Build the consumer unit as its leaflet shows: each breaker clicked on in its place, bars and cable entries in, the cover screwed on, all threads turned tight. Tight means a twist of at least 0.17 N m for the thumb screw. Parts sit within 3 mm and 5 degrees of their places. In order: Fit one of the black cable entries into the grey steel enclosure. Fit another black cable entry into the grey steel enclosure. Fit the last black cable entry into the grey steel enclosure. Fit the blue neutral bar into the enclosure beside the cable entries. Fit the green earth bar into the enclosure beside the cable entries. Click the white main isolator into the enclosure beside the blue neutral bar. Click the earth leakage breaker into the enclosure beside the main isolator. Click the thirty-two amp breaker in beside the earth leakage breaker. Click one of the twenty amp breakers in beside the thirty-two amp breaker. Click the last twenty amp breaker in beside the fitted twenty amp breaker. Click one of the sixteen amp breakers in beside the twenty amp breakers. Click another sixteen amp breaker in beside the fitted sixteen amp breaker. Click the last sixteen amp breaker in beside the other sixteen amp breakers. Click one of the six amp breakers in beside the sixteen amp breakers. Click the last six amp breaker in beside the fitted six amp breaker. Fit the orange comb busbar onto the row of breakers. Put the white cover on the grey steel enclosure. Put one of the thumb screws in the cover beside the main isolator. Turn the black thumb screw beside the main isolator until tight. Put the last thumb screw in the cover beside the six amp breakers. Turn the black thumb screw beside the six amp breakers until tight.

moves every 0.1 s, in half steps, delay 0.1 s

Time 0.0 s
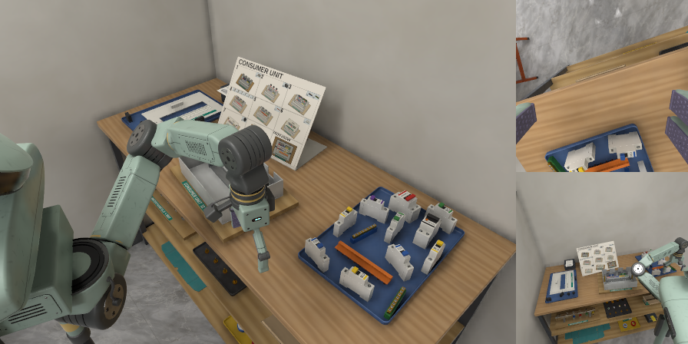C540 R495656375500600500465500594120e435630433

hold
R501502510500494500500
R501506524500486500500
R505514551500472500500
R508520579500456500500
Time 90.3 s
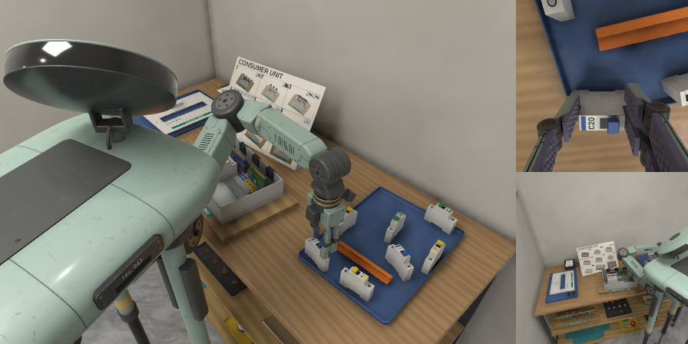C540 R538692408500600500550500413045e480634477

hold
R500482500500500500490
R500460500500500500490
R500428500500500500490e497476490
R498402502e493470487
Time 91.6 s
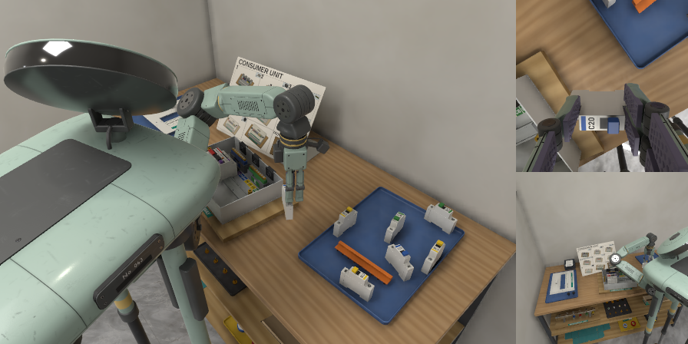C540 R517664431501600500503500400044e451635485

R415502596500558502500e348496474
R416502594502556500500e361500463
R418502592502556500500e374500455
R418502594502556502500e383494443
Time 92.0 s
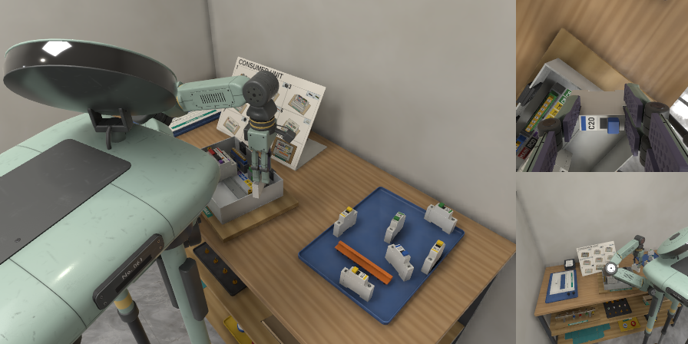C540 R499665451501600500462500408044e419635480

R418502594502556502500e401502445
R420508592502556500500e415508447
R431534581500550500500e429510452
R445558565502538502500e446514462
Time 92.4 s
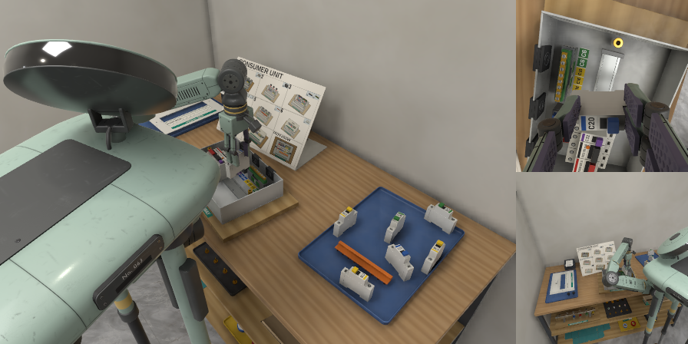C540 R482666471501600500427500432044e397636468

R468560537502522502500e465504470
R489544513e482500484
R498522504
hold
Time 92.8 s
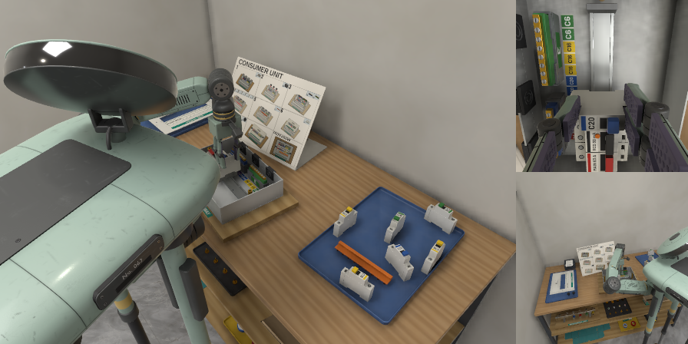C540 R474677480500600500416500446044e388637462

R500502500
hold
R500502500
R500512502
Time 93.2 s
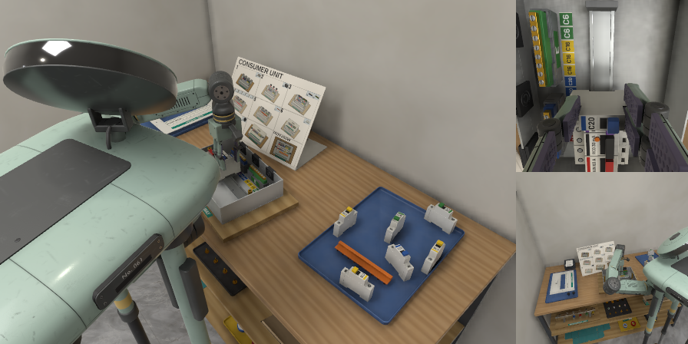C540 R474678480500600500416500446044e388638462

R498522504
R495526506
R495524506
R498520504
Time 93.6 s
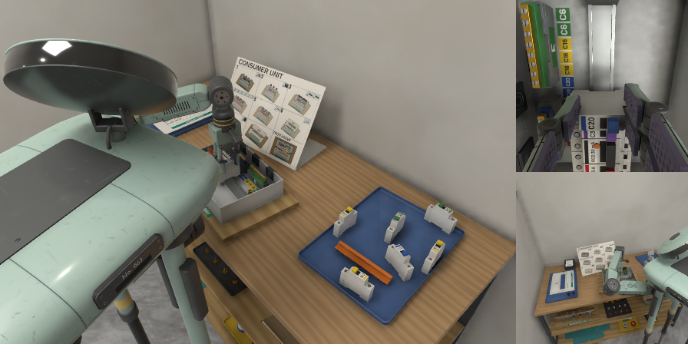C540 R473683481500600500416500446044e387640463

R500520502
R500524500
R500526500
R500526500
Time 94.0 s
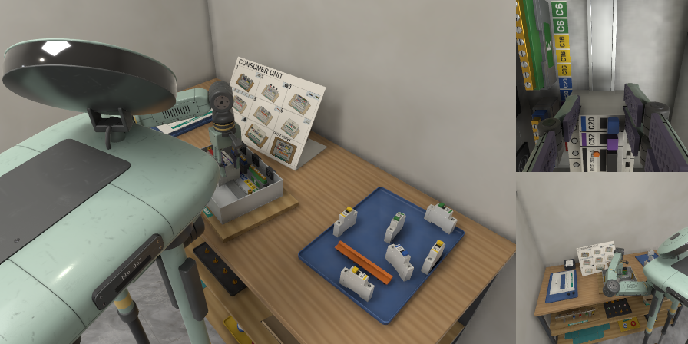C540 R473686482500600500416500446044e387642463

R500524500
R500512500
R500500500
R500498498
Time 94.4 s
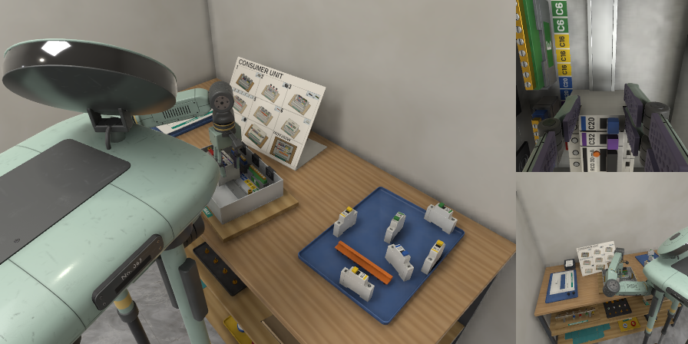C540 R473686482499600501416500446044e387642463

hold
hold
R500498500498500500511
hold
hold
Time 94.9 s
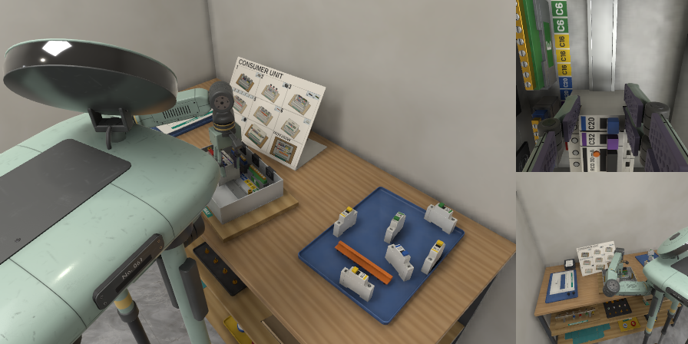C540 R473686482499600501416500446046e387642463

hold
hold
hold
R500492498
R502476498
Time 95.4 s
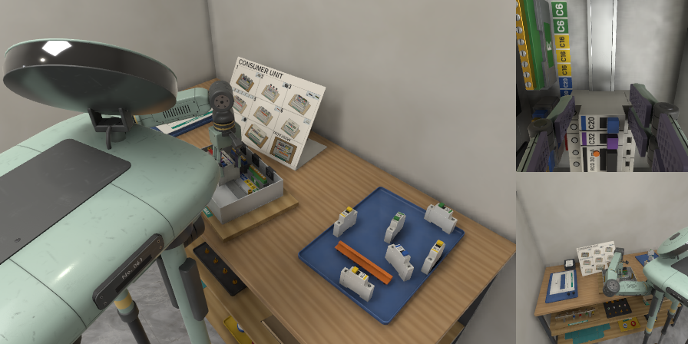C540 R473686482500600500416500446055e387642463

R519464488500494500513
R548462467500484500500
R574472447500476500500
R589488437500470500500e573460536
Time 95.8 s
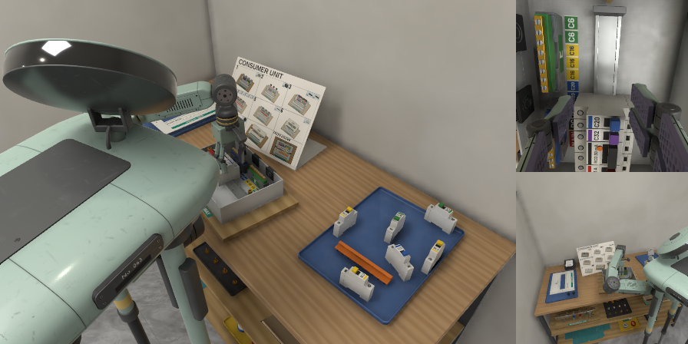C540 R478679478500600500419500441061e391636464

R596500432500468500500e588476547
R598504432500468498500e599494555
R598502432500468498500e611504556
R598502432498468498500e619512553
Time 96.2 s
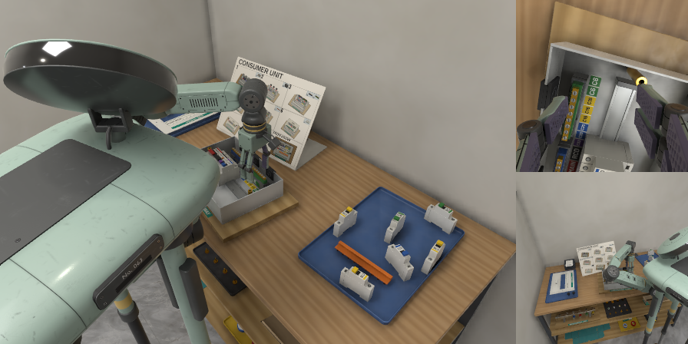C540 R498677464499600501435500424068e410630474

R600504430498468498500e627506540
R600504430500466498500e630500526
R600502430500466498500e633506516
R600502430500468498500e630506506
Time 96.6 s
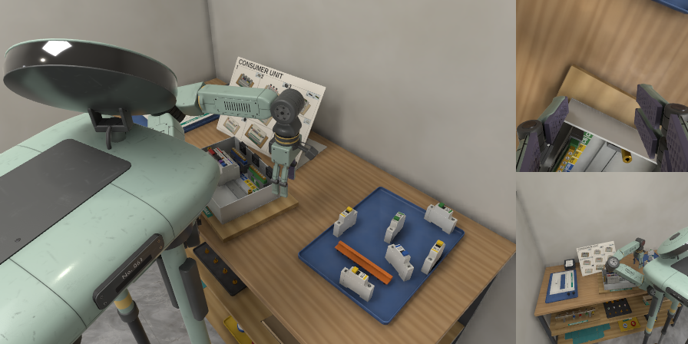C540 R520678449499600500456500410068e437630482

R598504432498468498500e631512496
R600502430500468498500e625502481
R598502432500468498500e622506473
R600502432500468498500e618510464
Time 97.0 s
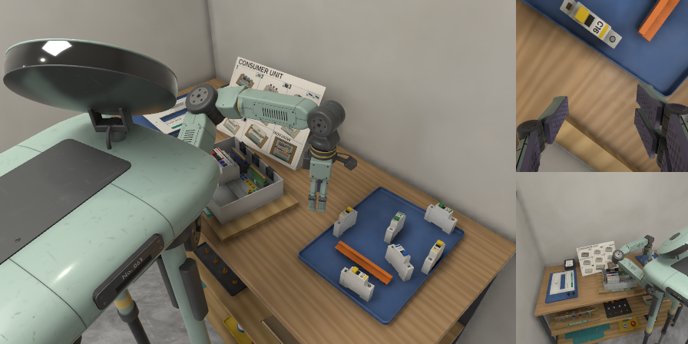C540 R541678434499600500479500402068e466631481

R598504432498468498500e610500453
R600504432500466498500e601490442
R600500432500466498500e601508440
R600502432500468498500e601522434
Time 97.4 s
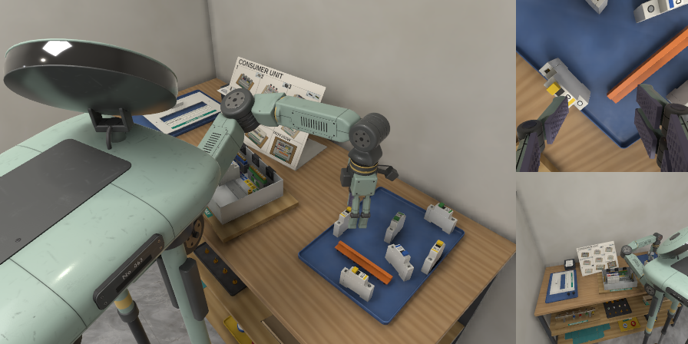C540 R562679419499600500503500400068e490630471

R597506434500468498500e590516429
R593504435500470498500
R576506450500476498500
R550514469500484498500
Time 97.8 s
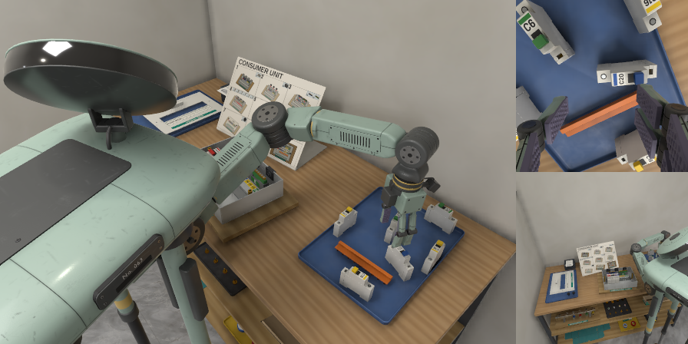C540 R583679404499600500527500404068e511633455

R525514489500492498500
R508508499
hold
hold
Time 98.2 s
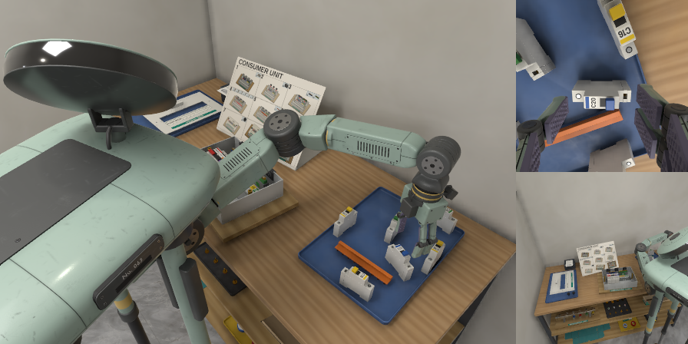C540 R590681399499600500534500406068e516635448

hold
R500512502500500500485
R500524502
R502536502500498500500
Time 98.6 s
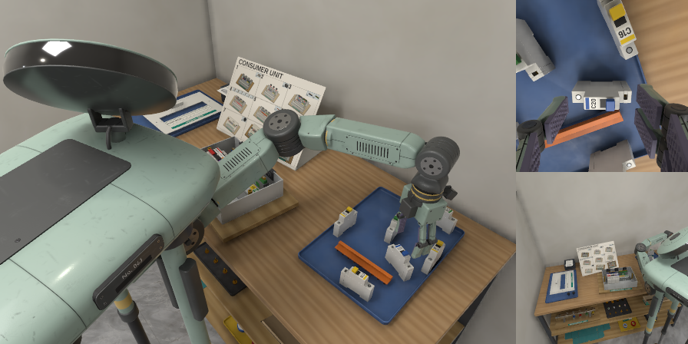C540 R590682399500600500534500406068e516635449

R502540502
R500534500
R500524500
R500514500
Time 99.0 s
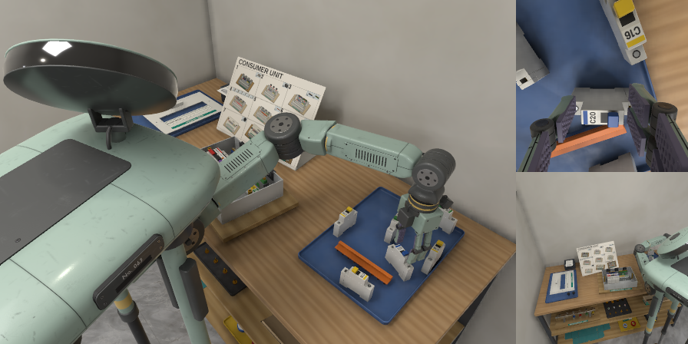C540 R590690400500600500535500406053e516638450

hold
hold
R500500500500500500489
hold
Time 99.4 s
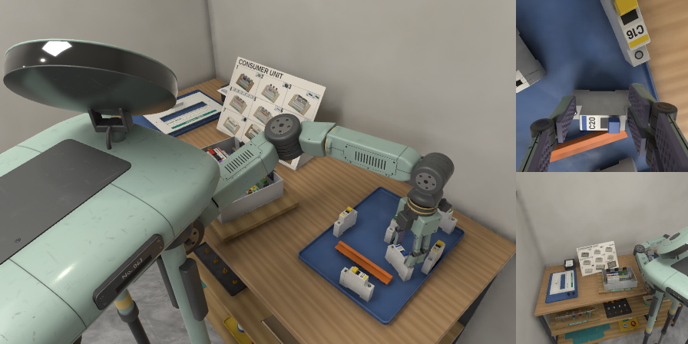C540 R590692400500600500535500406053e516639451

hold
hold
hold
hold
R500482500500500500490
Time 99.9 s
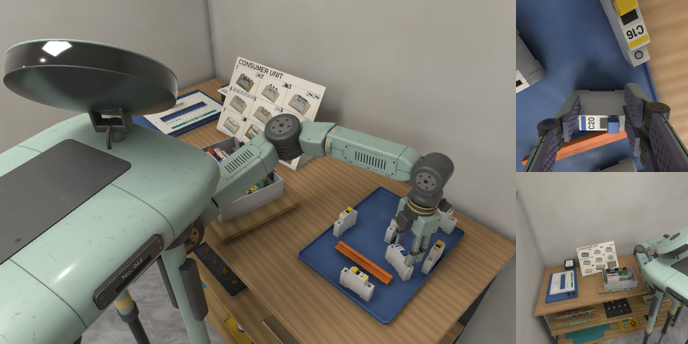C540 R590692400500600500535500406044e516639451

R498460502500500500490
R487428507500500500490
R472406519500504500500
R444412538500518500500
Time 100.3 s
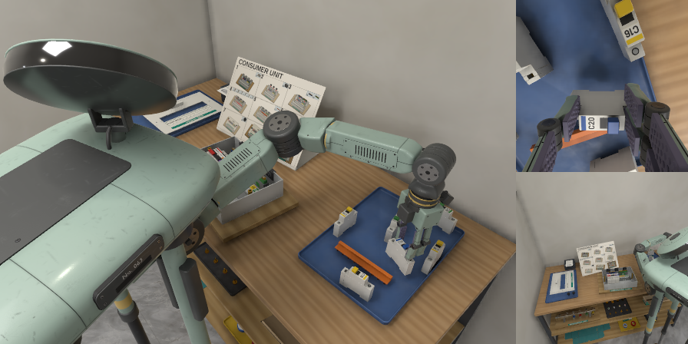C540 R589683400500600500535500406044e515635450

R418440556500532500500
R403468566500538500500
R394486571500538502500e411508581
R392496573500538504500
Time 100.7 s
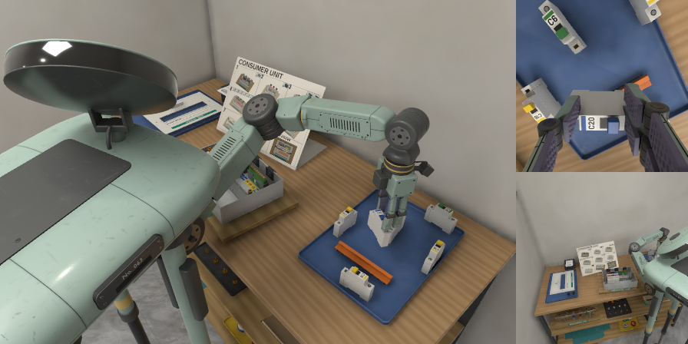C540 R573669411501600500516500401044e501629462

R396498571500536504500
R396498571500536502500
R396496571500536502500
R394496575502536502500e385516544
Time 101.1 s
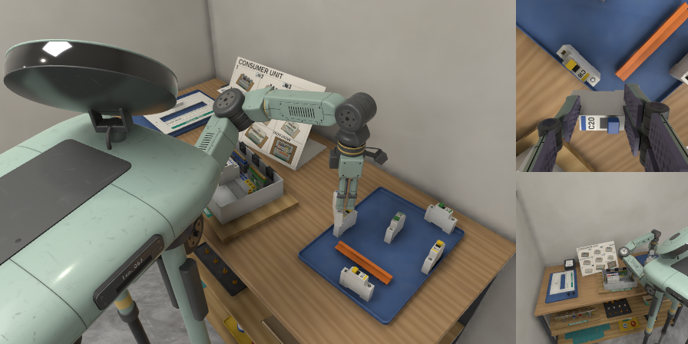C540 R550668426501600500488500401044e479633477

R392498573502536502500e374508533
R392498571500538502500e367502520
R392496573500538502500e362502508
R392496575500536502500e360502495
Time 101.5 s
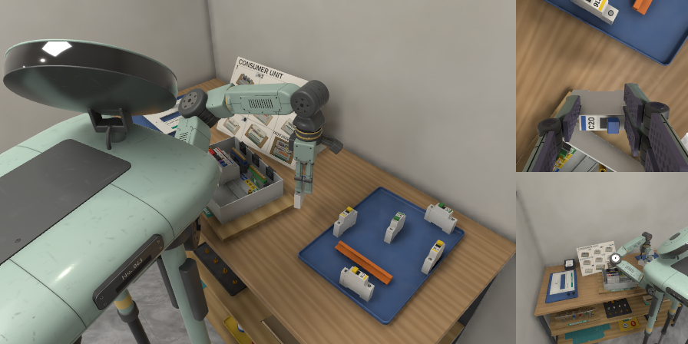C540 R527667442501600500461501408044e453636485

R394496573500536502500e361500481
R394496571500536502500e359490463
R394498571500536502500e366492452
R392496573500538502500e375500447
